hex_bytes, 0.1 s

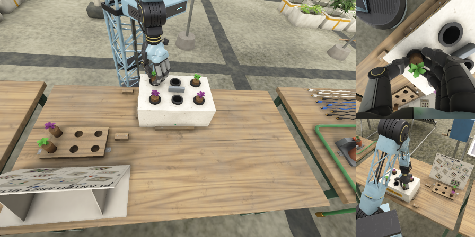R -49 541 639, 4 100 -3, 81 -5 -58, 33, tips 0 -27 176, 30 22 178, 0 29 179, -30 22 178. Camera 716, 10 81 58, 99 -12 0

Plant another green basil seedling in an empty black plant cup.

8008017F5800800800C628007EE80680080080080080F805800800800
